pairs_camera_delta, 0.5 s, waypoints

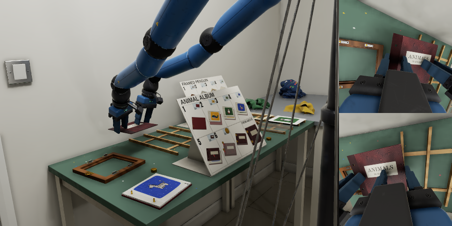R -129 39 1304, -25 94 24, 63 -4 78, 52. L -212 64 1205, -11 79 60, 59 -43 68, 34. Base. Camera 433, -5 -98 -21

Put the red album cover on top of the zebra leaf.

R: position x=-2 y=+0 z=-4 rotation rx=-0.4 ry=-0.1 rz=+0.4 grip=-2 | L: position x=+3 y=-2 z=+1 rotation rx=+0.4 ry=+0.2 rz=-0.4 grip=-2 | base forward=-12 left=+15 turn_left=+1.0
